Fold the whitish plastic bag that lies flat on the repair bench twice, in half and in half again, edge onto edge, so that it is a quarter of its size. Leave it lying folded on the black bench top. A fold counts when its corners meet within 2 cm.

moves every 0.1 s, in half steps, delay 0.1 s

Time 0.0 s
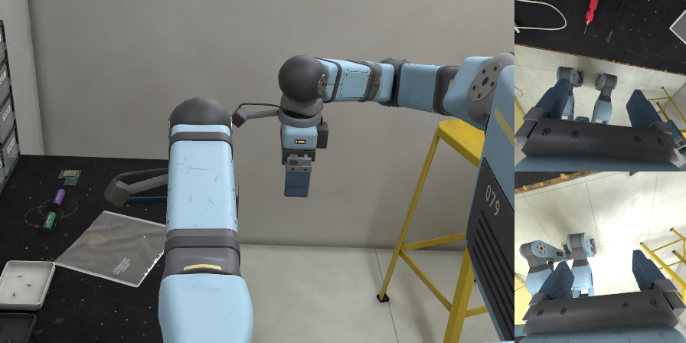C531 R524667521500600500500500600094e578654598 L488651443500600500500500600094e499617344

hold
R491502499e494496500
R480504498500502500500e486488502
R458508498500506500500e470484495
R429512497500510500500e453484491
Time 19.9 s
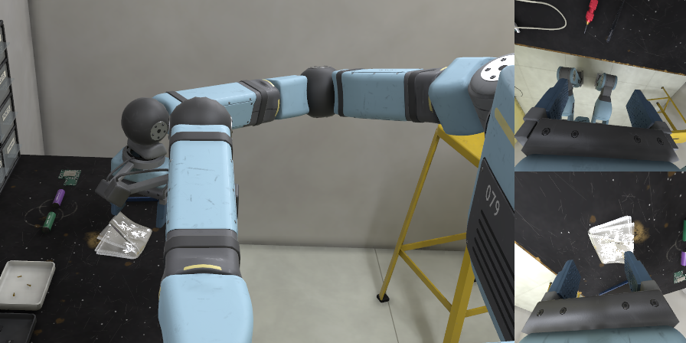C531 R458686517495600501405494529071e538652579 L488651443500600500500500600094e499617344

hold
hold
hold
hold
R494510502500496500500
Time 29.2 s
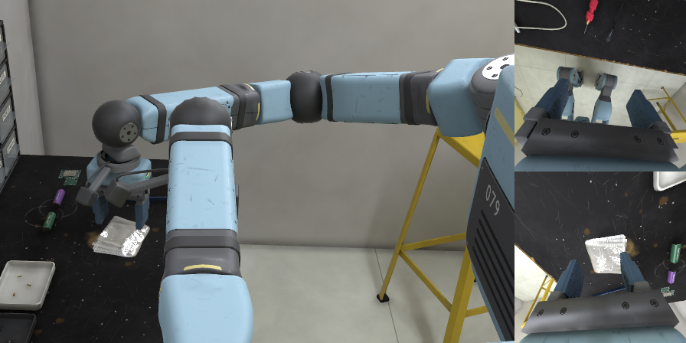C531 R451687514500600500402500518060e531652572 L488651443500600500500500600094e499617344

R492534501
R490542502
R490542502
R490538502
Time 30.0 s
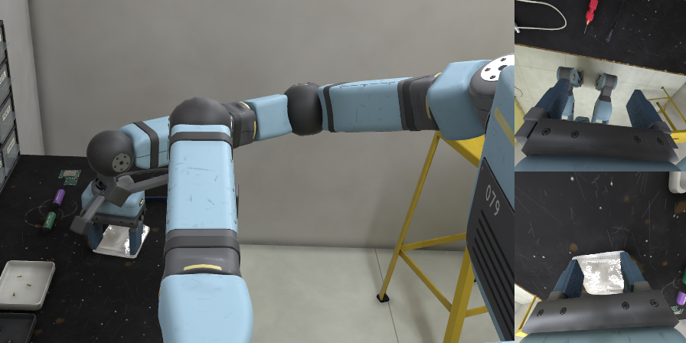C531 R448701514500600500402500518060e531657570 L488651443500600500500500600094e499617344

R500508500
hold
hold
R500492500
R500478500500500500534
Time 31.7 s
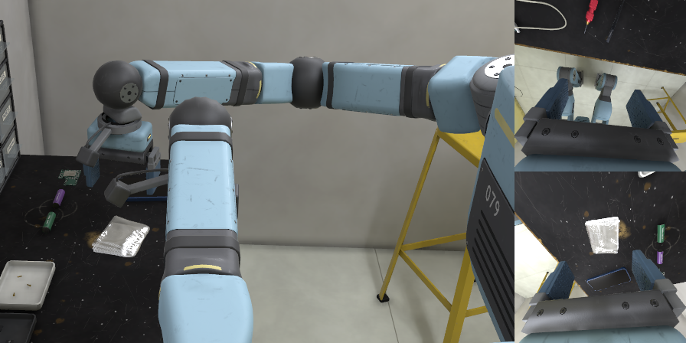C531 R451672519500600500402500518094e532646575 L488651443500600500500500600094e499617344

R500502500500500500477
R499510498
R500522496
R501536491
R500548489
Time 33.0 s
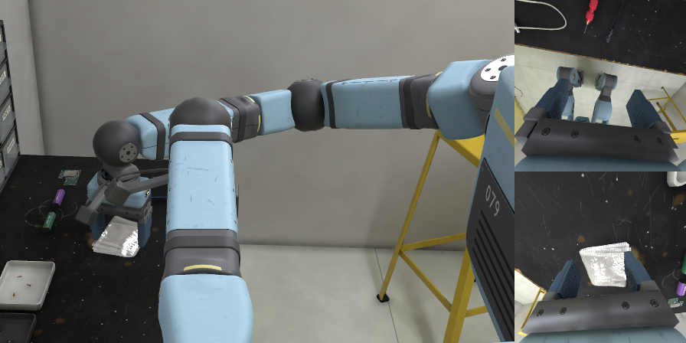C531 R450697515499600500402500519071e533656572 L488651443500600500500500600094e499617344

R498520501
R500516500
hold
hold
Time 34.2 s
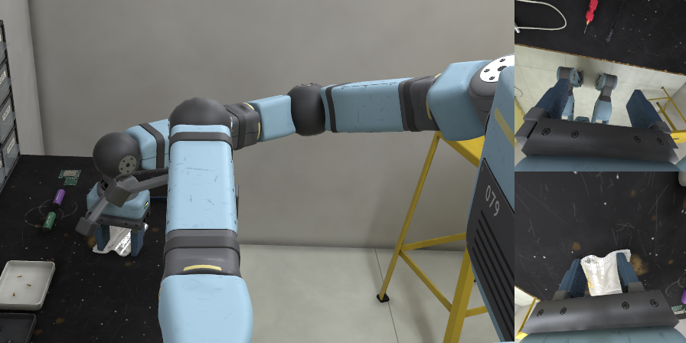C531 R450701515499600500402499519050e533658571 L488651443500600500500500600094e499617344

R502442504499500498540
R503430507499500498534
R505424513
R504424516
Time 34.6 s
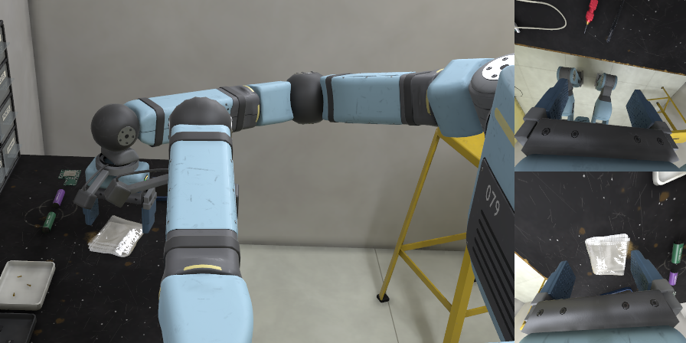C531 R450687516500600500402500519090e532652573 L488651443500600500500500600094e499617344

R506430515
R505448511
R503468507
R500486504
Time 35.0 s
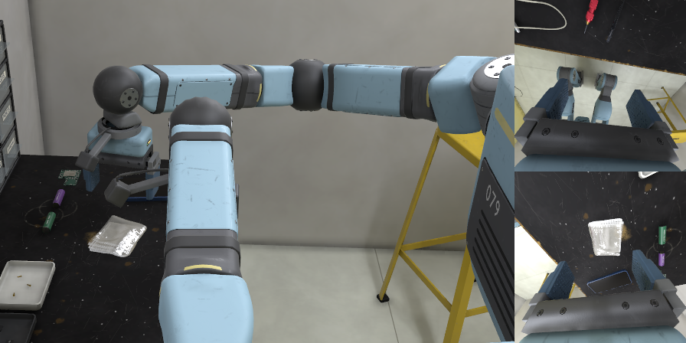C531 R451673519500600500402500519094e532647575 L488651443500600500500500600094e499617344

R498494501
hold
hold
R499512498500502500465
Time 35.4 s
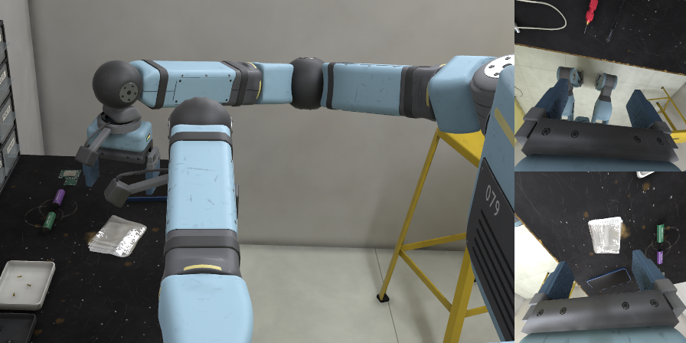C531 R451672519500600500402500519094e532646575 L488651443500600500500500600094e499617344

R496524495
R494538490500502500500
R490548487
R489554485500504500500
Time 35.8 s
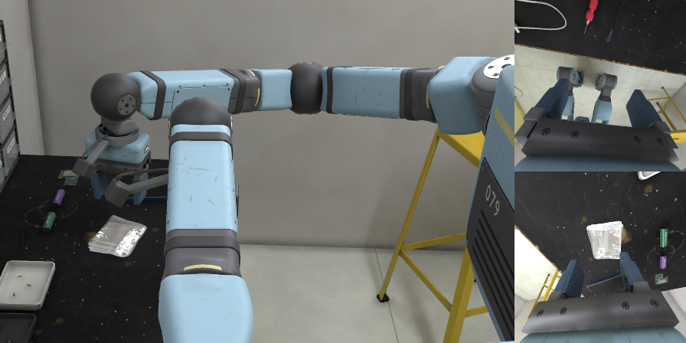C531 R450678518500600500402500521059e531648574 L488651443500600500500500600094e499617344

R490552487
R491552489500504500500
R490552487
R488550492e495512489
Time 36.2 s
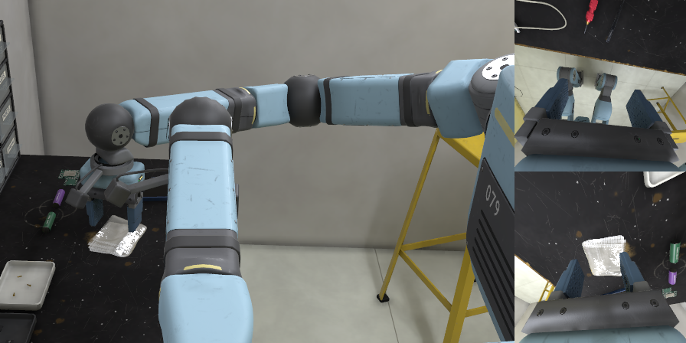C531 R448689515500600500403500523059e530653571 L488651443500600500500500600094e499617344

R489548500
R494536500
R497526499
R498520501
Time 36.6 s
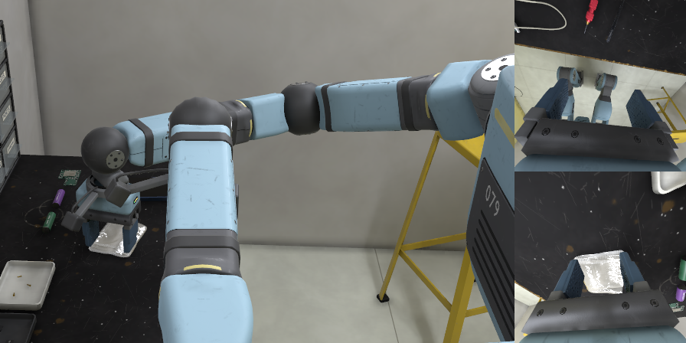C531 R446700514500600500403500523059e530656569 L488651443500600500500500600094e499617344

R500516500
R500510500
hold
hold
R500492500
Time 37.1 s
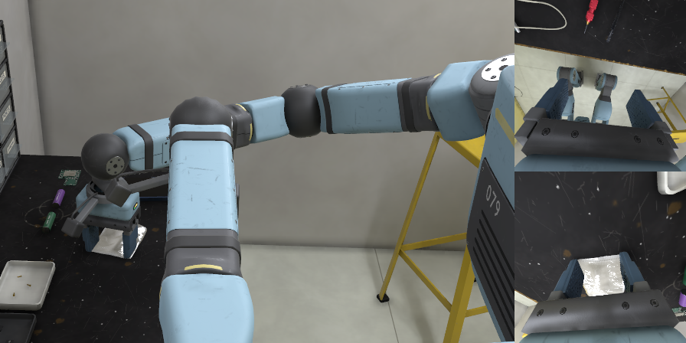C531 R446702514500600500403500523059e530657568 L488651442500600500500500600094e499617344

R500478500501500502535
R502458504
R504440505
R506428510
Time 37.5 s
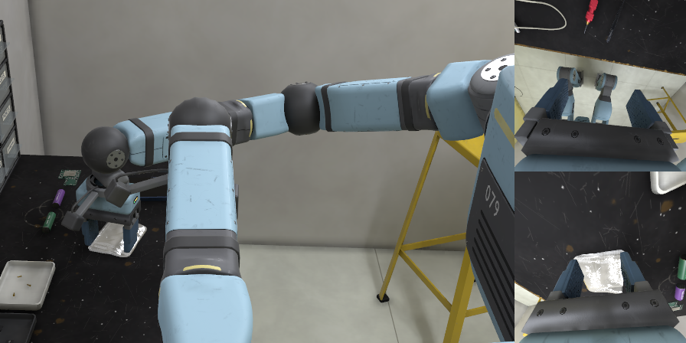C531 R446699514500600500403500523060e530656569 L488651443500600500500500600094e499617344

R511424515
R511424517
R511430517
R507446512
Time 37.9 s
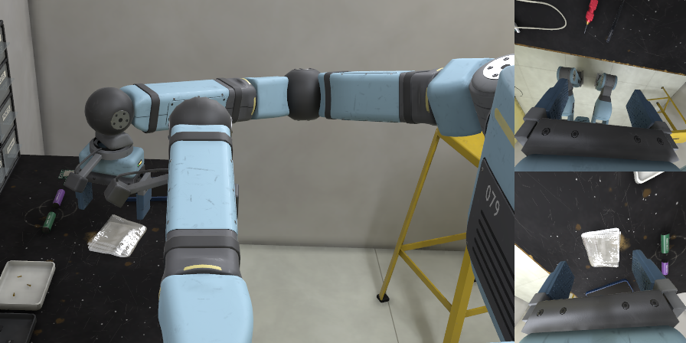C531 R448683517499600500403499523094e530650572 L488651443500600500500500600094e499617344

R506468508
R503486503
R500496500
hold
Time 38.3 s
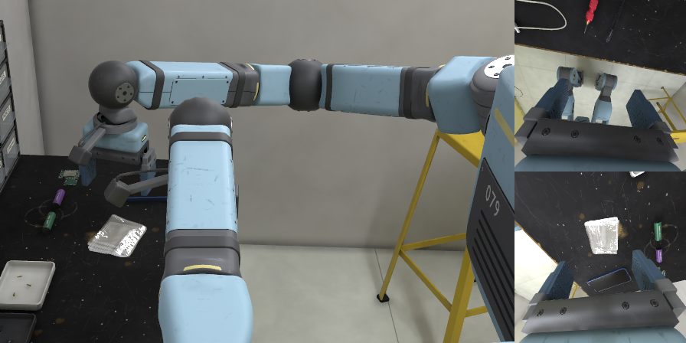C531 R449672519499600500403499523094e531647574 L488651443500600500500500600094e499617344

hold
R498510494500500500465
R497522488
R494538481e494508490
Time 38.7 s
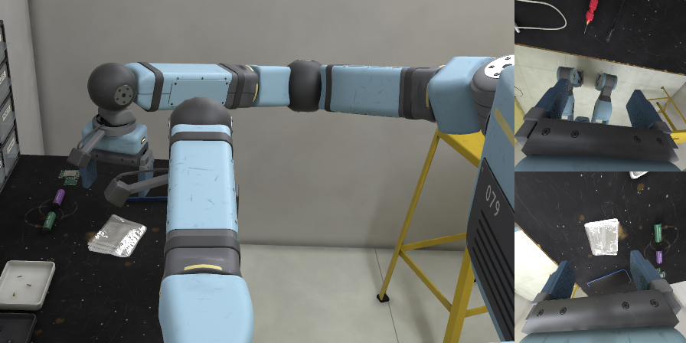C531 R449674518499600500403499523077e530647574 L488651443500600500500500600094e499617344

R493548477
R492550475
R492550475500502500500
R491552473
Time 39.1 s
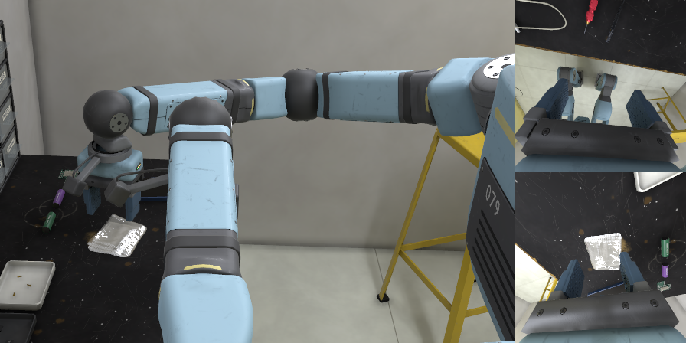C531 R448682514500600500403500523059e529650571 L488651443500600500500500600094e499617344

R492552475
R491550484
R490548496
R491540499
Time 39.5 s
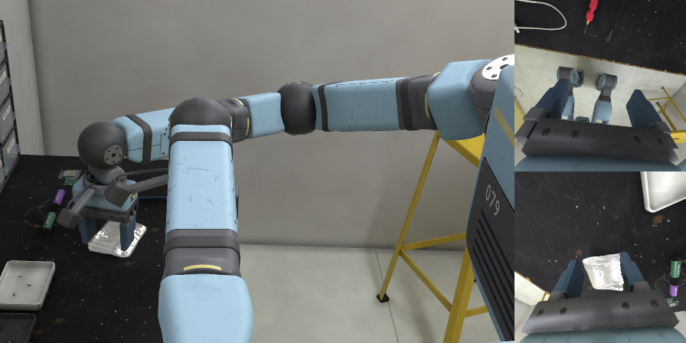C531 R445695509500600500403500524059e527655566 L488651443500600500500500600094e499617344

R497530499
R500522500
R500516500
R500508500
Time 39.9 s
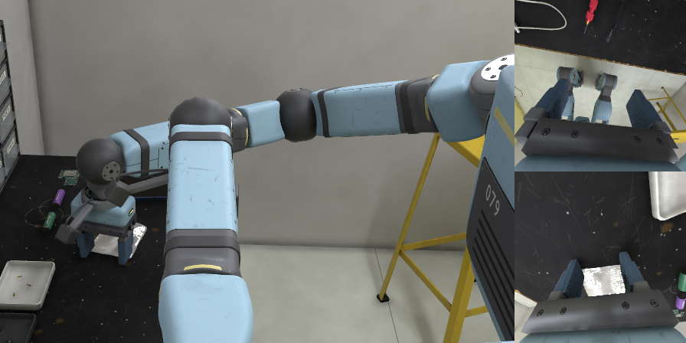C531 R444702509500600500403500524059e528658565 L488651443500600500500500600094e499617344

R500504500
hold
hold
R500492500
R501476502500500500535
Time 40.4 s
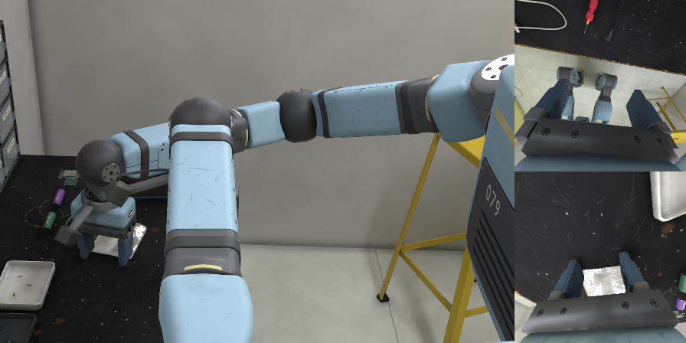C531 R444702509500600500403500524059e527658565 L488651443500600500500500600094e499617344

R502454506
R505436511
R509428522
R513426531
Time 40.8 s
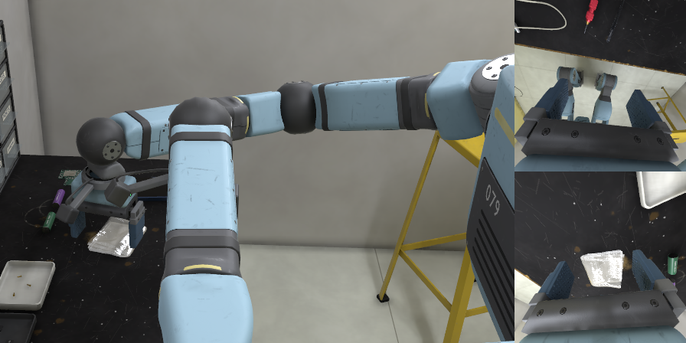C531 R445691511500600500403500524094e527655567 L488651443500600500500500600094e499617344

R514426535e510462530
R515432531
R512448523
R507468517
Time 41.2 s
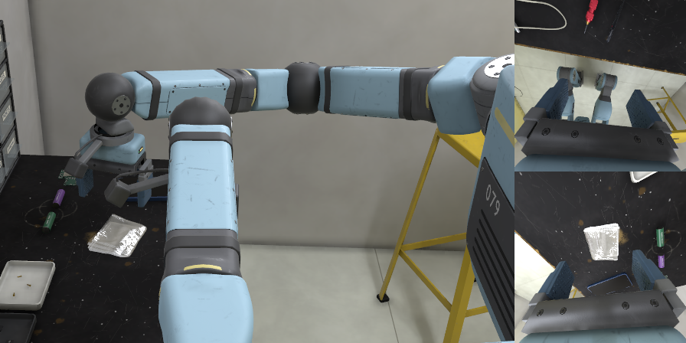C531 R449675518500600500403500524094e530647573 L488651442500600500500500600094e499617344

R503486507
R501498502
hold
hold
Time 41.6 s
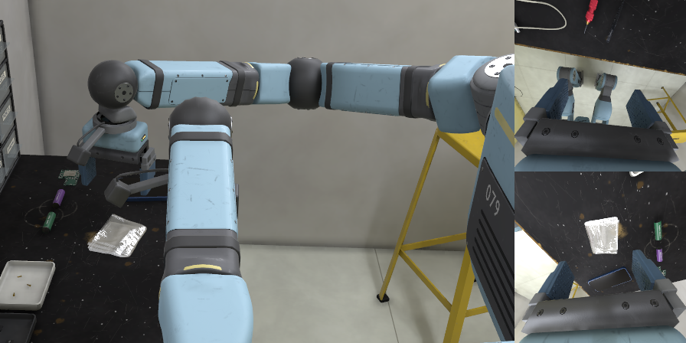C531 R449672519500600500403500524094e531646574 L488651443500600500500500600094e499617344

hold
hold
hold
hold
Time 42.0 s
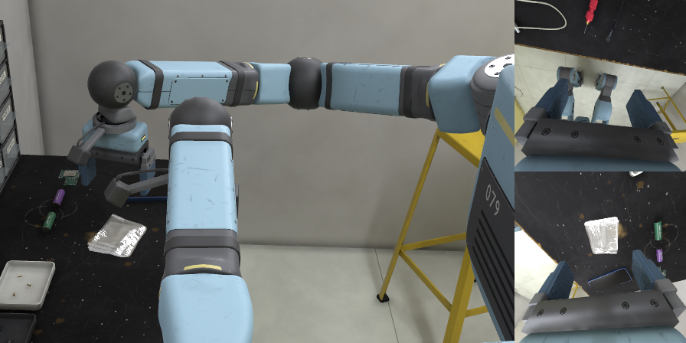C531 R449672519500600500403500524094e530646574 L488651443500600500500500600094e499617344

hold
hold
hold
hold
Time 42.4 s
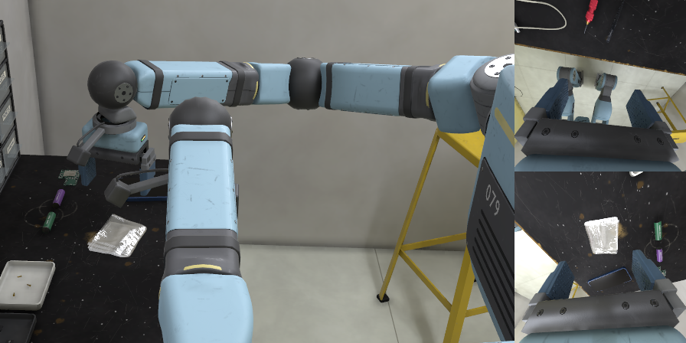C531 R449672519500600500403500524094e530646574 L488651443500600500500500600094e499617344

done
